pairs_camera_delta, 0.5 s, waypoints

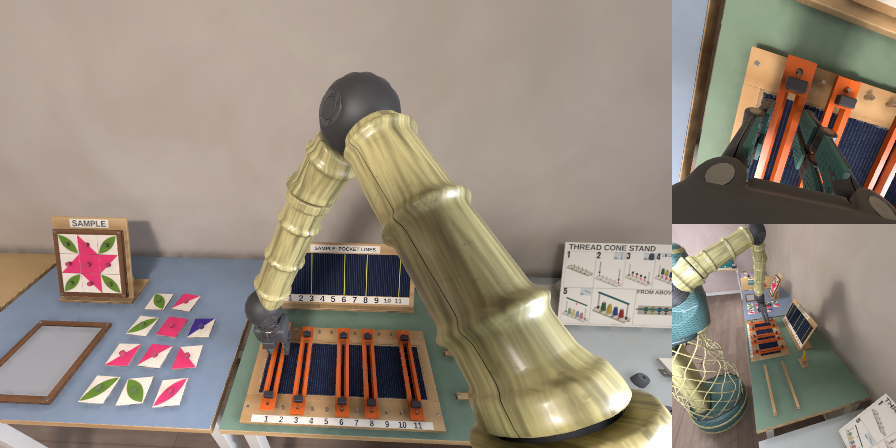R -168 354 831, 1 69 73, 100 2 -3, 35. Base. Camera 833, 0 -81 -59

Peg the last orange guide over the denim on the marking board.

position x=+0 y=+8 z=+6 grip=-10
